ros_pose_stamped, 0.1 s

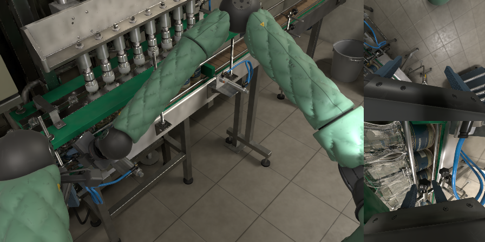R 876 -404 994, 73 -31 -60, -55 26 -80, 38. L 767 -58 1189, 0 0 -100, 0 100 0, 110. Camera 515 264 1770, 4 -72 -69, -100 0 -5
right_pose: {position: {x: 0.8763, y: -0.4043, z: 0.9941}, orientation: {x: -0.484, y: 0.754, z: -0.367, w: 0.251}}
right_gripper: {position: 0.0381}
left_pose: {position: {x: 0.7670, y: -0.0581, z: 1.1890}, orientation: {x: 0.000, y: -1.000, z: -0.001, w: 0.002}}
left_gripper: {position: 0.1100}

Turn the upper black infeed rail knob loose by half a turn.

right_pose: {position: {x: 0.8737, y: -0.4043, z: 0.9929}, orientation: {x: -0.494, y: 0.710, z: -0.424, w: 0.268}}
right_gripper: {position: 0.0451}
left_pose: {position: {x: 0.7664, y: -0.0576, z: 1.1895}, orientation: {x: 0.000, y: -1.000, z: -0.001, w: 0.002}}
